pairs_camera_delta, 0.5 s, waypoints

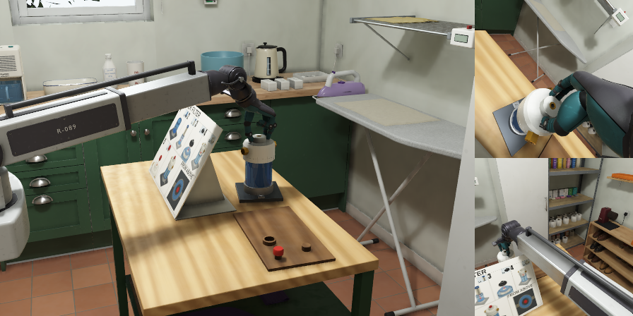R 69 -69 1617, 0 94 33, 83 -19 53, 44, tips 15 17 122, 24 77 123, 6 76 123, -8 28 68, -17 30 59. Base. Camera 690, 0 -94 -34

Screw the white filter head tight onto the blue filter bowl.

position x=+0 y=-1 z=+1 rotation rx=+0.5 ry=-59.2 rz=-21.3 grip=-7 thumb thumb_x=+0 thumb_y=+3 thumb_z=+0 index index_x=+0 index_y=-4 index_z=+0 middle middle_x=+1 middle_y=-3 middle_z=+0 ring ring_x=-1 ring_y=+3 ring_z=+10 little little_x=-1 little_y=+3 little_z=+12 | base forward=+0 left=+0 turn_left=+0.0
